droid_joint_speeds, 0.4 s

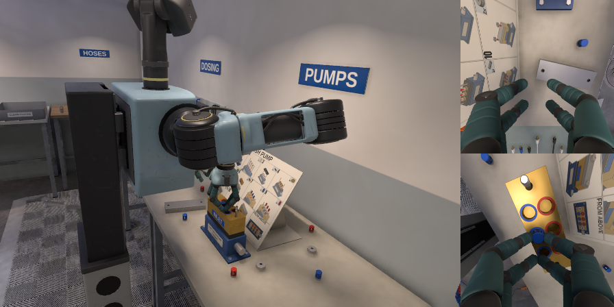R joints 99 18 -112 132 -96 70 -46, 252 -20 956, 0 1 -100, 94 -34 0, 13, tips 19 -13 130, 19 16 131, -19 6 128, -19 -6 128. L joints 90 79 -112 139 -107 76 -119, 311 255 935, 0 0 -100, -100 1 0, 27, tips 19 22 131, 19 -22 131, -19 -22 131, -19 21 131. Torso joints 744. Base. Camera -144 -723 1410, 48 82 -32, 87 -49 5

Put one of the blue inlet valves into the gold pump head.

[0.06, -0.01, 0.11, 0.06, 0.12, 0.06, 0.04, 0.84, -0.001, -0.005, 0.001, 0.000, 0.005, 0.001, 0.000, 0.010, 0.002, 0.000, -0.012, 0.002, 0.00, 0.00, 0.00, 0.01, -0.01, 0.00, 0.00, 0.75, 0.000, 0.000, 0.000, 0.000, 0.000, 0.000, 0.000, 0.000, 0.000, 0.000, 0.000, 0.000, 0.001, 0.000, 0.000, 0.000]
